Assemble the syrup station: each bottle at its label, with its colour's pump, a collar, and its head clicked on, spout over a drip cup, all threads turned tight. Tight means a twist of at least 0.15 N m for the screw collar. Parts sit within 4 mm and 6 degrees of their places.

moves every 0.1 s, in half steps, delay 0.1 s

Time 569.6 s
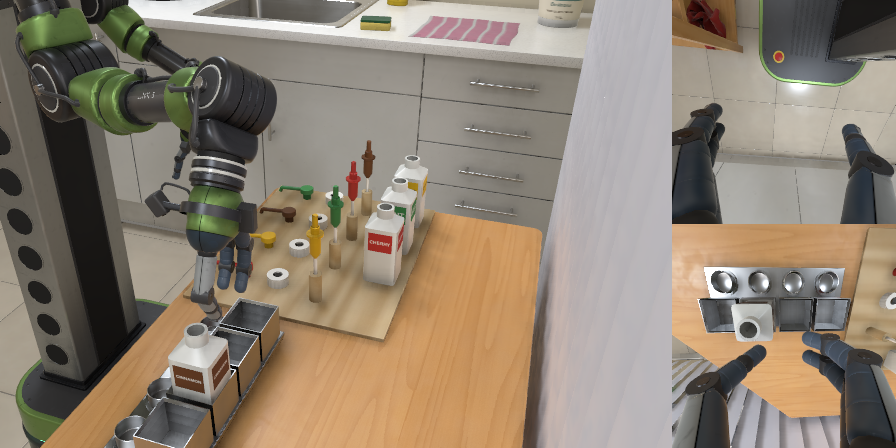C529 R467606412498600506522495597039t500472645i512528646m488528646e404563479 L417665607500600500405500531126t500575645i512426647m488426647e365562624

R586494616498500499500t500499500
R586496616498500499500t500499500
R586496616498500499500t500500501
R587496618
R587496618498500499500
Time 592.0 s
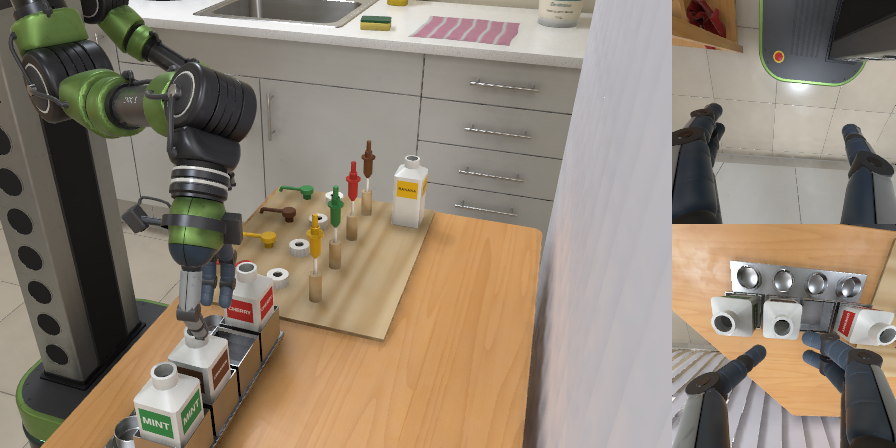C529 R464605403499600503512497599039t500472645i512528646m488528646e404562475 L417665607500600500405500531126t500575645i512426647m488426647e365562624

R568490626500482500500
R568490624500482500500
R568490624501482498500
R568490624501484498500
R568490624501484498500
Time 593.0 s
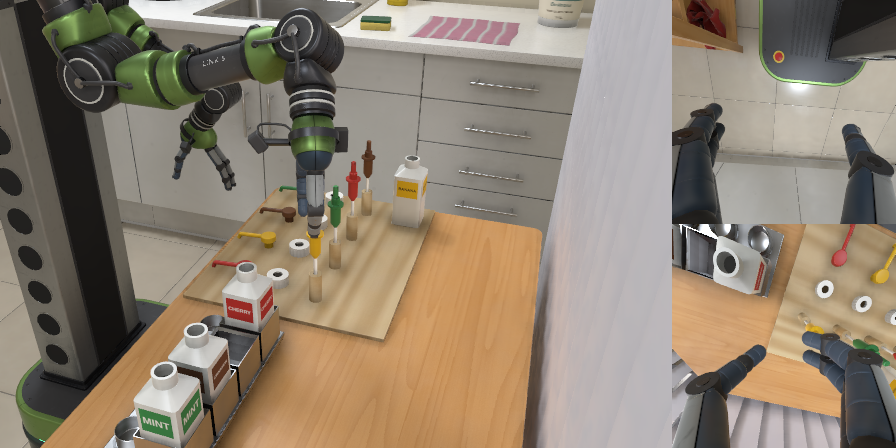C529 R492602453499600502488498599039t500472645i512528646m488528646e409564493 L417665608500600500405500531126t500575645i512426647m488426647e365562624

R568500626501484498500
R568502626501484498500
R568504624499484498500
R568504624500482500500
R568504624500482500500
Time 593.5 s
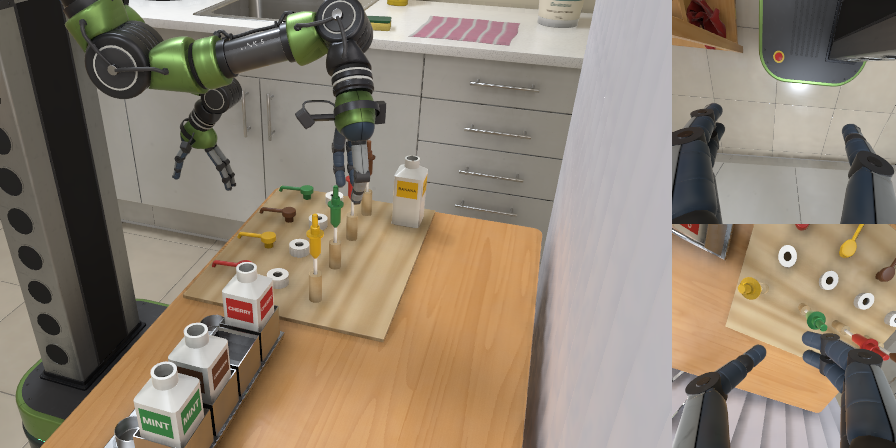C529 R506602478500600501477499597039t500472645i512528646m488528646e417561501 L417665608500600500405500531126t500575645i512426647m488426647e365562624

R568506624500482500500
R568506624499482498500
R568506624499484498500
R568506624501484498500
R567506622501484498500
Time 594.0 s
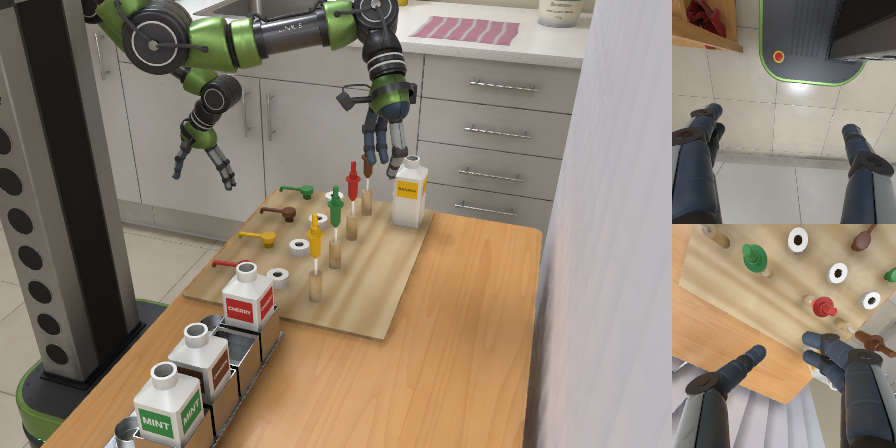C529 R521604502499600500465500594039t500472645i512528646m488528646e428554510 L417665608500600500405500531126t500575645i512426647m488426647e365562624

R566506616501484498500
R559504608499484498500
R546502584499488498500
R531500562499490498500
R517500535
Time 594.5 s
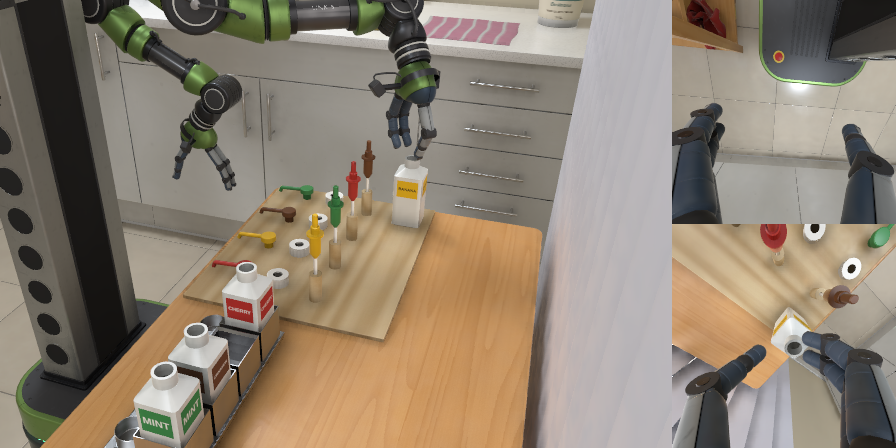C529 R533605524500600500456500590039t500472645i512528646m488528646e441542520 L417665608500600500405500531126t500575645i512426647m488426647e365562624

hold
hold
hold
hold
hold
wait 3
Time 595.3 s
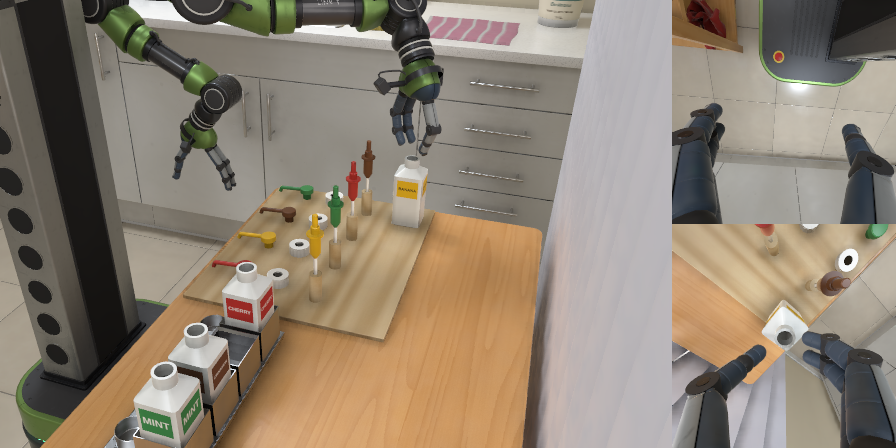C529 R535605527500600500454500589039t500472645i512528646m488528646e443538523 L417665608500600500405500531126t500575645i512426647m488426647e365562624

hold
hold
R497498497
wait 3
R497508497
R497516497
R497530497501502502500
R497540497
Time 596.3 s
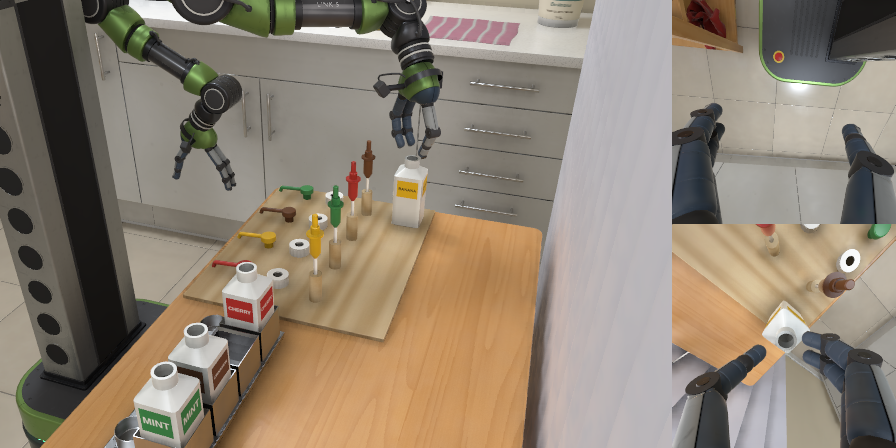C529 R535607527500600500454500589039t500472645i512528646m488528646e443538523 L417665608500600500405500531126t500575645i512426647m488426647e365562624

R495540497
R498532499
R498520499
hold
hold
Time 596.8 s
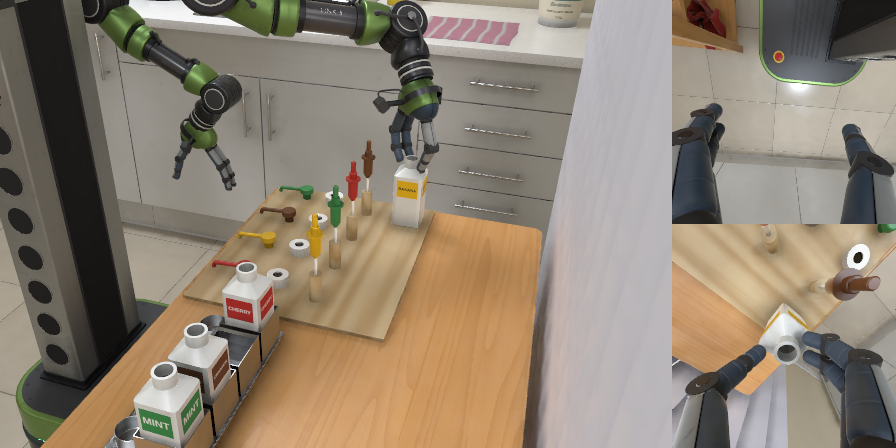C529 R535614526499600500455500589039t500472645i512528646m488528646e446535523 L417665608500600500405500531126t500575645i512426647m488426647e365562624

R498498499
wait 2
Rt500507500i500493500m500492500
R498500499t500511500i500489500m500488500
Ri500489500
Rt500502500i500498500m500498500
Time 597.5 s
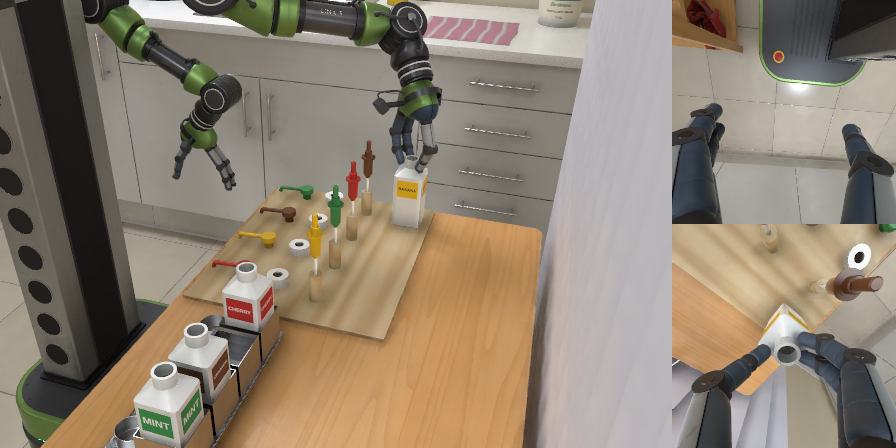C529 R535614526499600500455500589025t500479645i512521646m488521647e446534523 L417665608500600500405500531126t500575645i512426647m488426647e365562624

Rt500505499i500496499m500496499
Rt500509496i500494497m500494497
Ri500493498
R498496499t500510497i500492498m500492498
R494486495m500492498
R493474490
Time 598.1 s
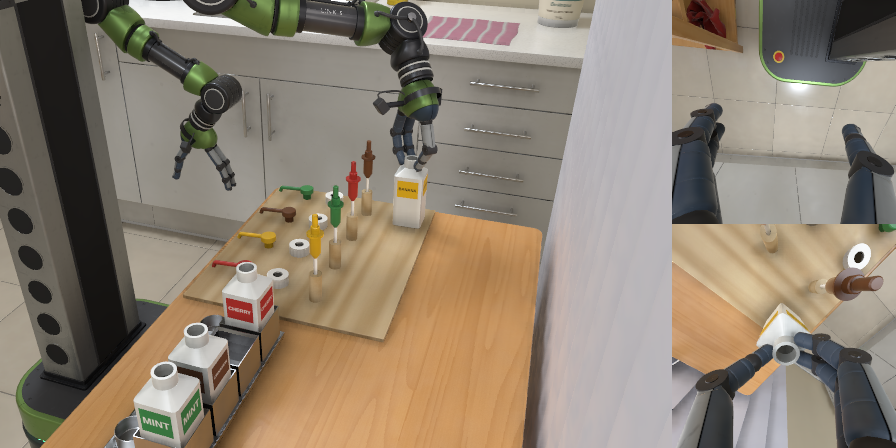C529 R535614526499600500455500589020t500482644i512519646m488518646e446534523 L417665608500600500405500531126t500575645i512426647m488426647e365562624

R484464467t500508497
R470460440
R457454411502500499500
R447450391
R441448378
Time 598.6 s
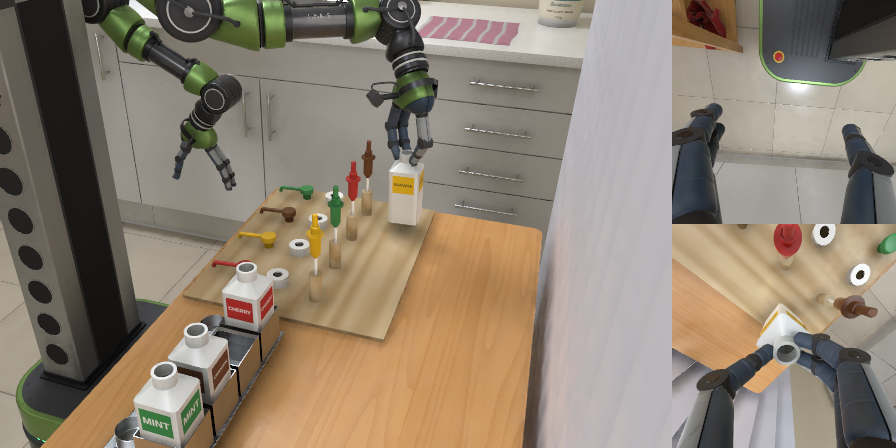C529 R530607517500600500455499589020t500482644i512519646m488518646e439544518 L417665608500600500405500531126t500575645i512426647m488426647e365562624

R438448374
R437446373501500502500
R439446372
R439446372
R439446372501500502500
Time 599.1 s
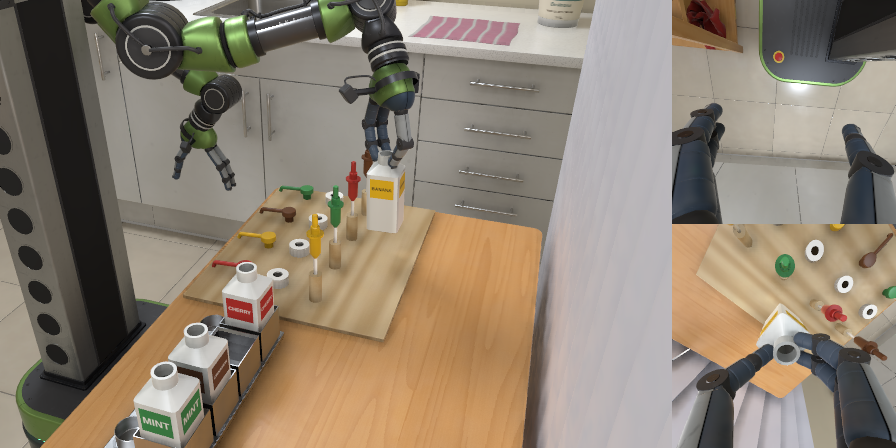C529 R519597491500600501455499589019t500482644i512519646m488518646e427555507 L417665608500600500405500531126t500575645i512426647m488426647e365562624

R440446374
R440446374
R440448374
R439450372
R439462370501500502500
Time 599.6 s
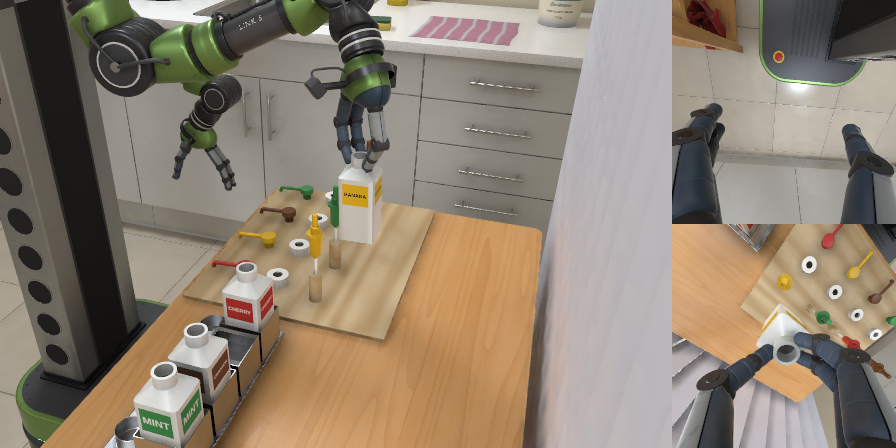C529 R508587468499600502455498589019t500482644i512519646m488518646e420559497 L417665608500600500405500531126t500575645i512426647m488426647e365562624

R438476368
R436492367
R436502367500500500500
R436508367
R436510367502498499500
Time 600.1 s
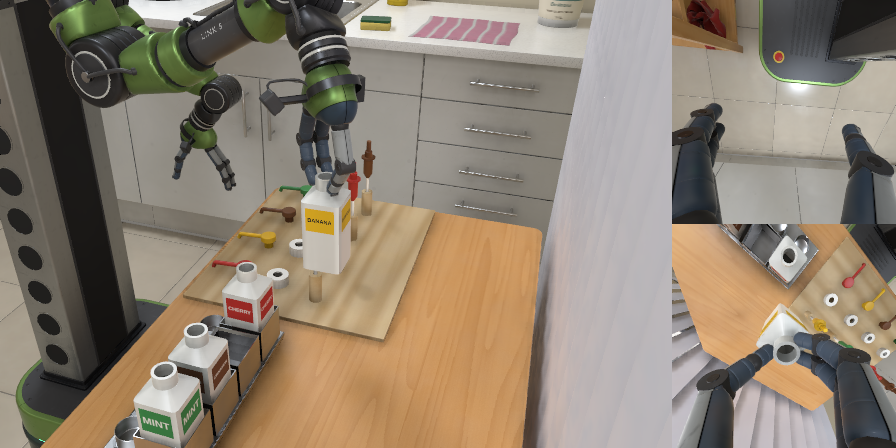C529 R496583442498600503455497589019t500482644i512519646m488518646e416560487 L417665608500600500405500531126t500575645i512426647m488426647e365562624

R432512374
R425512387t500508498i500491497
R411514418500500500500
R400520452
R400536486
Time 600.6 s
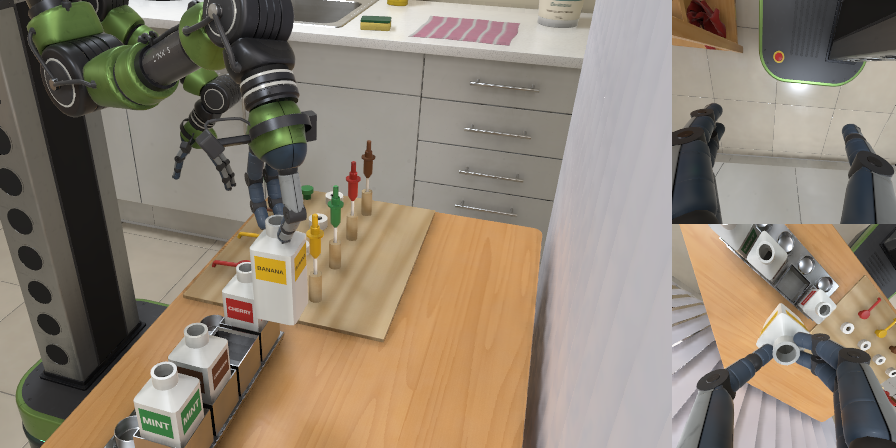C529 R480586416498600504454495589020t500482645i512519646m488518646e410560478 L417665607500600500405500531126t500575645i512426647m488426647e365562624

R407552504
R426554511
R447546511501500502500
R469530509
hold
